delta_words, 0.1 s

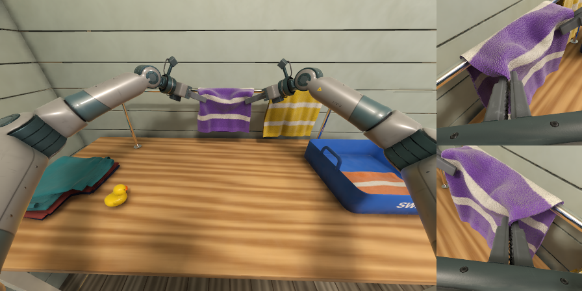R 144 192 701, -63 45 63, 71 0 70, 3. L -73 185 704, 65 45 61, 68 0 -73, 5. Base. Head 0 32. Camera 511, 0 53 85, 100 0 0

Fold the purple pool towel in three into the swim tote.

R right 1 up 38 near 21 tipaway 1 ccw 2 tipleft 1 close 3 L left 1 up 35 near 21 tipaway 1 cw 2 tipright 1 close 1 B500500500
